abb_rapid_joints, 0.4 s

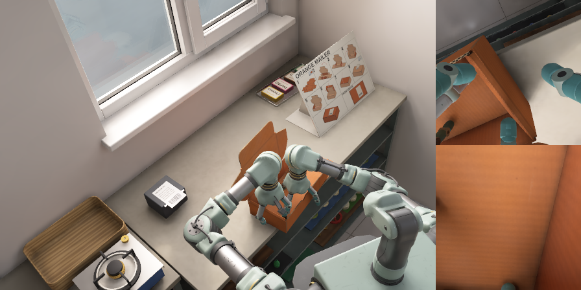R joints 61 12 -54 82 111 -139 -75, 542 -51 15, 0 6 -100, -100 -6 0, 142, tips 0 -82 146, 71 41 146, -69 40 148. L joints 78 22 -70 102 133 -136 68, 479 76 106, 0 0 -100, -51 86 0, 71, tips 0 44 147, 38 -22 147, -38 -22 147. Torso joints 263. Base. Camera -311 405 1291, 70 -17 -70, -35 -93 -13
T_ROB_R: MoveAbsJ [60.9,11.8,-53.9,82.5,111.1,-139.4,-74.8], vmax, fine, tool0;
T_ROB_R: g_MoveTo 142.1;
T_ROB_R: Set_thumb [0.0,-82.1,146.5];
T_ROB_R: Set_index [71.1,41.0,146.5];
T_ROB_R: Set_middle [-69.1,39.8,147.8];
T_ROB_L: MoveAbsJ [78.2,22.2,-70.2,102.0,133.1,-136.2,68.2], vmax, fine, tool0;
T_ROB_L: g_MoveTo 71.3;
T_ROB_L: Set_thumb [0.0,43.9,146.7];
T_ROB_L: Set_index [37.6,-21.8,146.7];
T_ROB_L: Set_middle [-37.7,-21.7,146.6];
Set_torso [262.9];
Set_base [0.0,0.0,0.0];

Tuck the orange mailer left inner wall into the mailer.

T_ROB_R: MoveAbsJ [60.8,11.6,-53.8,80.6,112.0,-139.3,-75.5], vmax, fine, tool0;
T_ROB_R: g_MoveTo 142.0;
T_ROB_R: Set_thumb [0.0,-74.5,149.1];
T_ROB_R: Set_index [70.1,40.4,147.3];
T_ROB_R: Set_middle [-78.2,46.9,142.7];
T_ROB_L: MoveAbsJ [75.1,22.8,-69.6,102.2,129.7,-135.5,67.0], vmax, fine, tool0;
T_ROB_L: g_MoveTo 72.0;
T_ROB_L: Set_thumb [0.0,44.2,146.7];
T_ROB_L: Set_index [37.8,-21.5,146.5];
T_ROB_L: Set_middle [-37.3,-21.2,146.6];
